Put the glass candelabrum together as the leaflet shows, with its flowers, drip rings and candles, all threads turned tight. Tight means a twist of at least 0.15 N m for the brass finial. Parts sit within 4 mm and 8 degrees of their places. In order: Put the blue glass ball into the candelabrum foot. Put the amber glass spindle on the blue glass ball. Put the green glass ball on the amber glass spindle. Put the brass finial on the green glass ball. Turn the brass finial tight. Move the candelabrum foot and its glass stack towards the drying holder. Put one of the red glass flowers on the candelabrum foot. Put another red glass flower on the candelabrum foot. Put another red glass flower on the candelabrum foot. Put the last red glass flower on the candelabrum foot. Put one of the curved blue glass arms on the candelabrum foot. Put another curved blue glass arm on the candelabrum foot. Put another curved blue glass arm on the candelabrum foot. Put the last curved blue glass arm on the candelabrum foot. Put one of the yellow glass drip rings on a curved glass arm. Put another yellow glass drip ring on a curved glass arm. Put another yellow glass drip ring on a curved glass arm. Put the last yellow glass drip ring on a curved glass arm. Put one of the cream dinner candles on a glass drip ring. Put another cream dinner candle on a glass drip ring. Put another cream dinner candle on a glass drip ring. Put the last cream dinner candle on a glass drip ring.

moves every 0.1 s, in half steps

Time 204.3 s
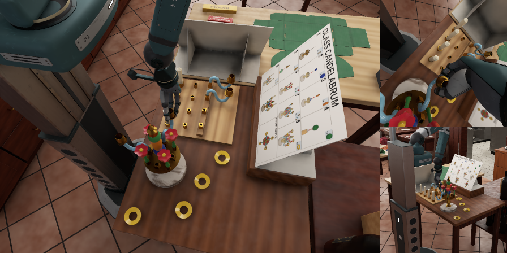C558 R476660357492581442529558576023t515528625i524565625m506566626e498515363

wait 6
R498500496
hold
hold
hold
Rt500501500i500499500m500499500
Rt500499500i500499500m500499500
Rt500498500i500502500m500502500
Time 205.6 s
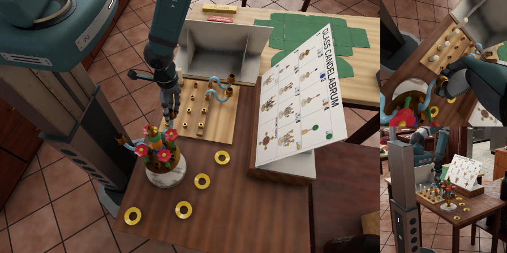C558 R476660357492581442529558576024t515527625i525565626m506566626e498515363

Rt500495500i500505500m500504500
Rt500490500i500512500m500511500
Rt500488500i500516499m500516499
R501500498i499512500m500511499
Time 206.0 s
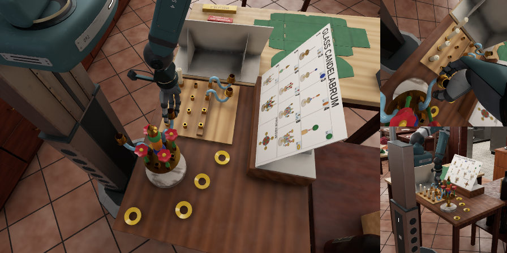C558 R476660356492581442529558576048t515517625i525580625m506580625e498515363

Ri499504500m500504500
Rm500499500
Ri500498500m500498500
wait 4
R499500502
hold
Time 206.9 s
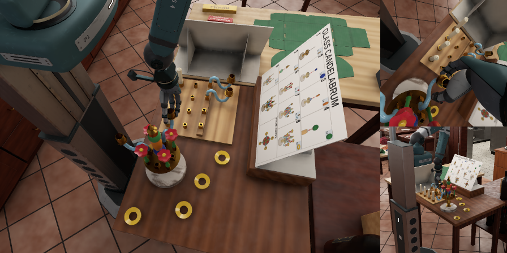C558 R476660357492581442529558576052t515513625i524580625m506581625e498515363

hold
hold
R502482504500498500500
R504464511500496500500t500499500i500501500m500501500
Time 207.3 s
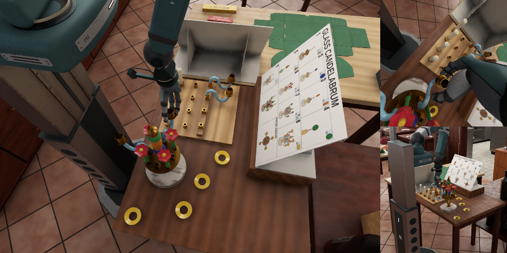C558 R476657357492581442528558577052t515513625i524581625m506581625e498513363

R507454511
R512456510500504500500
R533476520502514501500
R554500532503522503500
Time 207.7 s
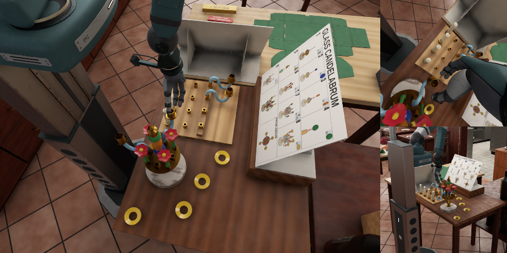C558 R481650361489582443532557576053t515513625i524581625m506581625e493504367

R572518541505538504500
R581526549506554505500
R581526549506564505500
R575522547505568504500
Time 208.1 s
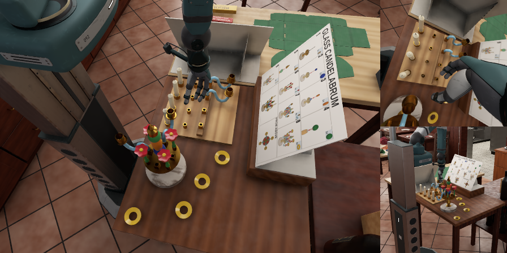C558 R497656372464583456558556559053t515513625i524581625m506581625e495507374

R572522544505568504500
R568522543505568504500
R568520543503568503500
R568518543502568504500
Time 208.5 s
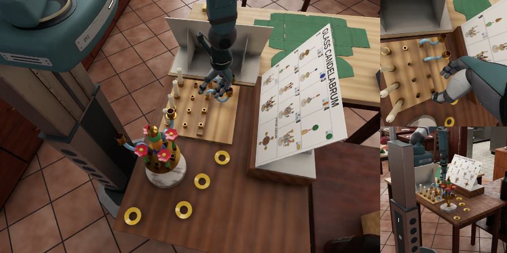C558 R511660382445582482578558525053t515513625i524581625m506581625e497514377

R571520549502566504500
R572522551500564503500
R566522549500554503500
R555520543500540500500
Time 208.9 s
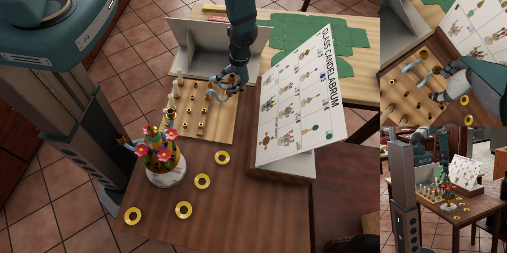C558 R526665394440580507579560490053t515513625i524581625m506581625e500523382

R538520529500524500500
R520518517500514500500
R508510506
hold
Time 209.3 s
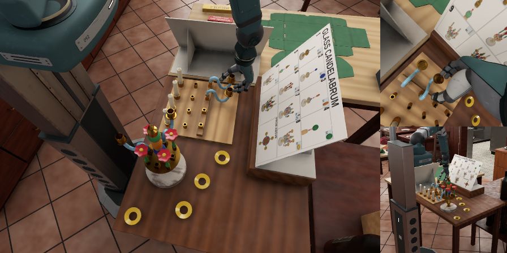C558 R530668397441580513578560483053t515513625i524581625m506581625e501528384

R500500500
hold
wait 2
R505522497
R511544496500502500500
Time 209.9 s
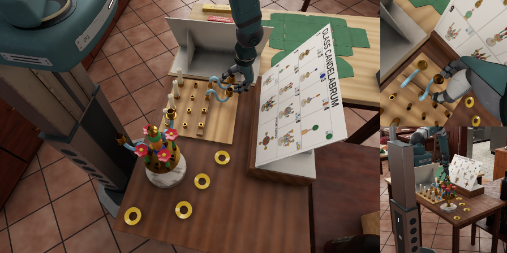C558 R530669397441580513578560483054t515513625i524581625m506581625e501530384

R508550496
R501542498
R493534502
R490524502
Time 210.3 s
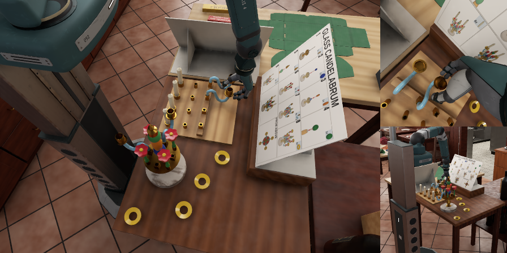C558 R531679397441580513578561483054t515513625i524581625m506581625e502539384

R494514501
hold
R500500500
Rt500505500i500495500m500495500
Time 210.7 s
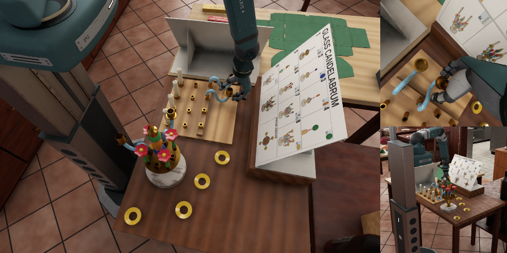C558 R530680397441580513578560483053t515513625i524581625m506581625e502541384

hold
Rt500505500i500495500m500495500
Rt500504500i500495500m500495500
Rt500504500i500495500m500495500
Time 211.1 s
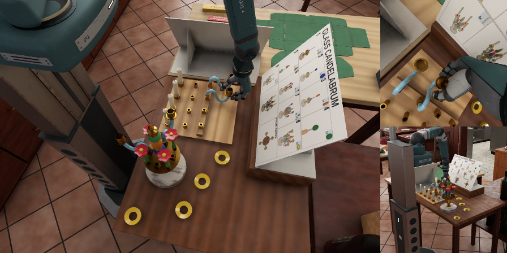C558 R530680397441580513578560483040t515519625i524574625m506574625e502541384

Rt500504500i500495500m500495500
Rt500504500i500495500m500495500
Rt500505500i500495500m500495500
Rt500505500i500495500m500495500
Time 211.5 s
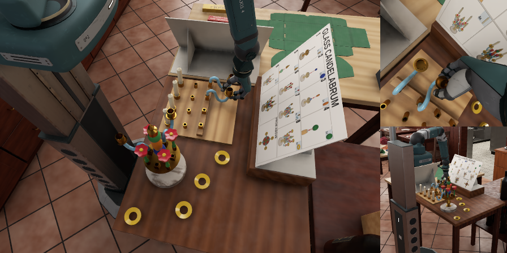C558 R530680397441580513578560483029t515524625i524568625m506568625e502541384

Rt500505500i500495500m500495500
Rt500505500i500495500m500501500
Rt500502499i500499499m500499499
Rt500505498i499497499m500497499
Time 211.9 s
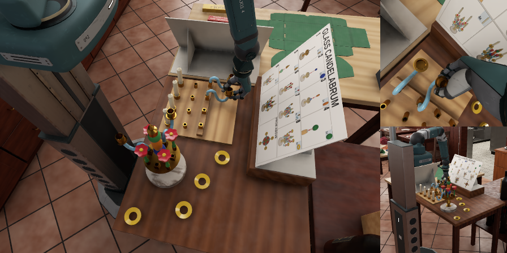C558 R530680397441580513578560483024t516527625i524566625m506567625e502541384

Rt500506498
Rt500506499i499496499
R500498500500498500500t500506499
R500496500m500496499
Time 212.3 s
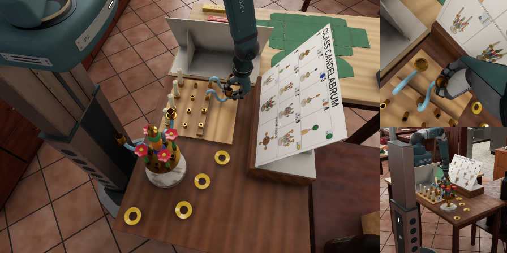C558 R530680397441580513578560483023t516528624i524565625m506566625e502541384

R500486500500500500500
R501476498
R501470498
R500470500
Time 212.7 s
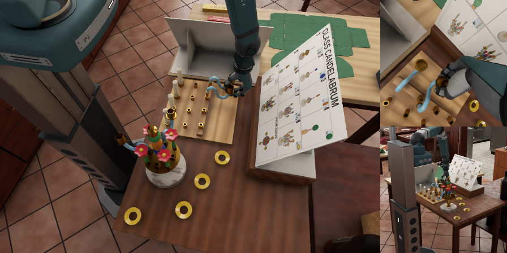C558 R530675397442580513578560483020t515529624i524565625m506565625e502536384

R500466500i499496499
R500464500t500505499i499496499
R500470500t500506498i499495499m500496498
R500478500t501507498
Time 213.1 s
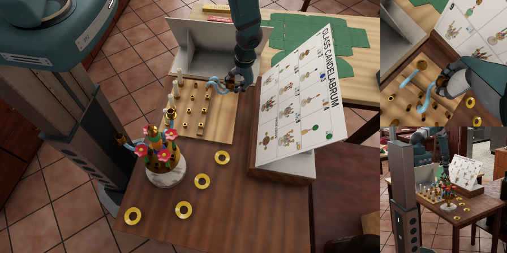C558 R530669397441580513578560483019t515530623i523564625m506565625e501530384

Rm500495498
R500496500t501507499i500495499
hold
hold
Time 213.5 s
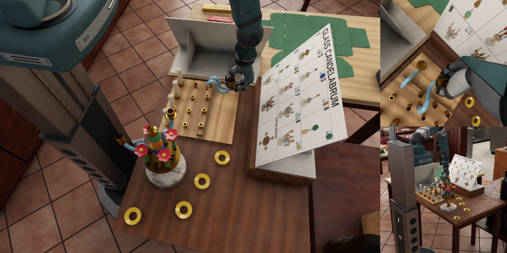C558 R530668397441580513578560483019t515530624i524564625m506565625e501529384

hold
R497496472500506500500
R496492442500512500500
R491488417500514500500
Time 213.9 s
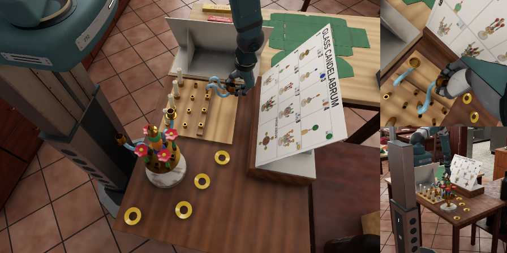C558 R530667389442580516577560479019t515530624i524564625m506565625e501527380

R486486400501512498500
R481486394500508497500
R480484393500502497500
R476484394498498496500
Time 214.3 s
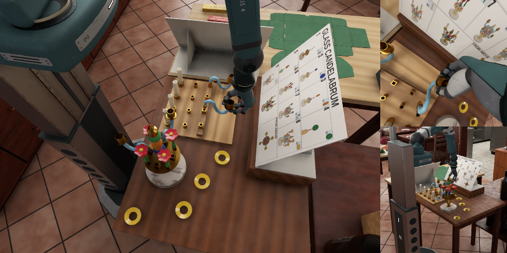C558 R526664366445581519577558475019t515530624i524564625m506565625e501522364

R473482395499496494500
R469480396498496496500
R468478398497494495500
R461476400497494495500
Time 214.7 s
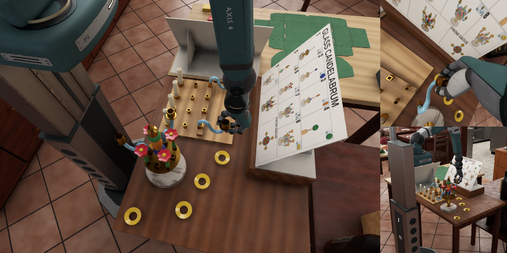C558 R519660344448584515581554477019t515530624i524564625m506565625e497517348

R455474403495496496500
R446472409495498496500
R441470415
R436472429496500499500
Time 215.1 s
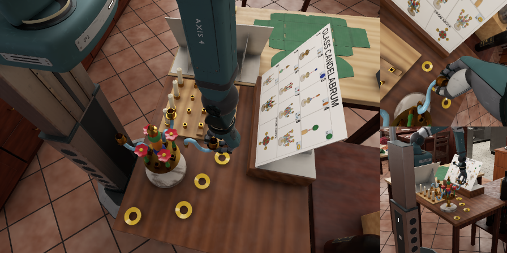C558 R508654325450586512582551476019t515530624i524564625m506565625e489510334

R435478446496502499500
R449492468
R467504486500502500500
R484506494
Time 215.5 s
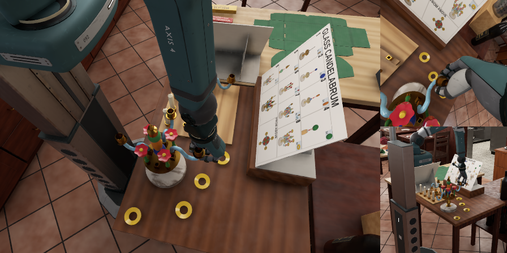C558 R498653319451586512582550474019t515530624i524564625m506565625e483506327

R494502498
R498500499500500500500
hold
hold
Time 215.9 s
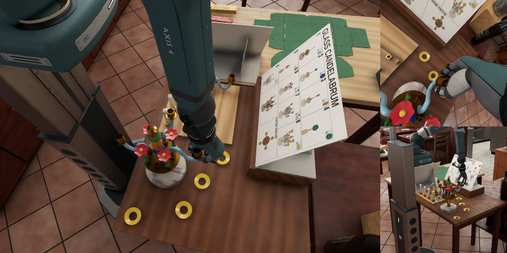C558 R498653319451586512582550474019t515530624i524564625m506565625e483506327

R500502500i498494498
R500506500502500501500
R500510500
R500510500
